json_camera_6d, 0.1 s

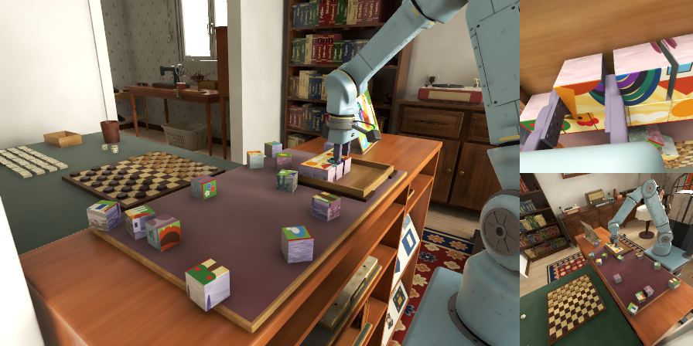R 201 -29 830, -1 94 34, -61 26 -75, 39. Base. Camera 309, 0 -94 -34
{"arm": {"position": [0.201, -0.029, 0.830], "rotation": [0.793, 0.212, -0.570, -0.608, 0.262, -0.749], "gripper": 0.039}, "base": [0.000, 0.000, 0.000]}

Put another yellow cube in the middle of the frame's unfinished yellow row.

{"arm": {"position": [0.199, -0.028, 0.827], "rotation": [0.794, 0.214, -0.570, -0.608, 0.261, -0.749], "gripper": 0.029}, "base": [0.000, 0.000, 0.000]}
